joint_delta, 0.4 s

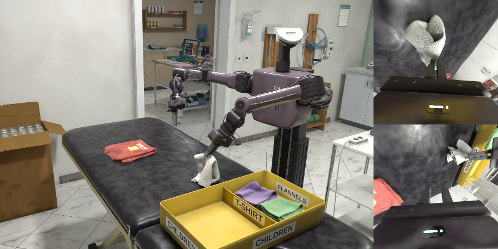R joints 98 88 -88 112 -63 21 127, 494 -311 1049, 39 50 -78, -3 85 53, 26. L joints 111 22 -117 105 -39 -7 73, 530 -45 968, 39 -40 -83, 89 -7 45, 5. Torso joints 720. Base. Camera 1561 958 1576, -63 -71 -31, -75 66 2

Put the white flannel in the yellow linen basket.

R500500500500501500500500 L469506457592546354508495 B500500500
